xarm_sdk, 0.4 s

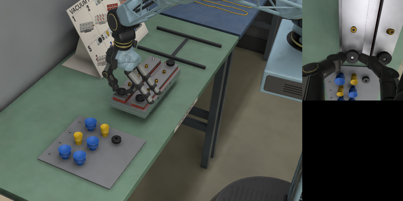R 641 196 102, 0 0 -100, -100 9 0, 24, tips 0 -25 175, 30 124 157, 0 22 178, -30 126 155. Base. Camera 105 1472 1144, 25 -75 -62, -93 -35 5
arm.set_servo_cartesian([640.7, 196.2, 101.9, -179.8, 0.1, -95.2])
arm.set_gripper_position(133)
arm.move_thumb(0.0, -25.4, 175.5)
arm.move_index(30.3, 124.3, 157.4)
arm.move_middle(0.0, 21.8, 177.6)
arm.move_ring(-30.3, 126.1, 155.4)
base.move(0.0, 0.0, 0.0)

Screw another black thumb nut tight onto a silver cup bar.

arm.set_servo_cartesian([640.1, 196.3, 102.6, -179.8, 0.1, -100.2])
arm.set_gripper_position(50)
arm.move_thumb(0.0, -7.4, 168.4)
arm.move_index(30.3, 126.9, 154.7)
arm.move_middle(0.0, -4.9, 166.6)
arm.move_ring(-30.3, 125.8, 155.8)
base.move(0.1, 0.0, 0.0)
